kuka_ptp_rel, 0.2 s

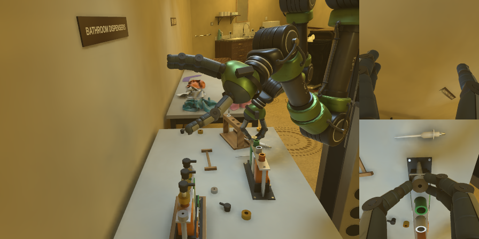R joints -54 -29 127 -31 -73 -127, 265 -57 151, -1 0 -100, -100 -6 1, 17, tips 0 -18 143, 12 16 145, -12 17 145. L joints 35 3 141 -11 -87 -46, 513 495 521, 96 28 -8, -25 64 -73, 126, tips 0 75 145, 12 -74 147, -12 -74 147. Torso joints 788. Base. Camera 467 962 653, 11 -92 -37, -99 -9 -7

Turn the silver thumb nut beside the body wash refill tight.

R: PTP_REL {A1 -1.52, A2 5.02, A3 -3.44, A4 -4.42, A5 -18.12, A6 19.56}
R: GRIP(2.1)
R: SET_thumb({thumb_x 0.0, thumb_y 0.9, thumb_z 0.0})
R: SET_index({index_x 0.0, index_y -1.6, index_z -0.4})
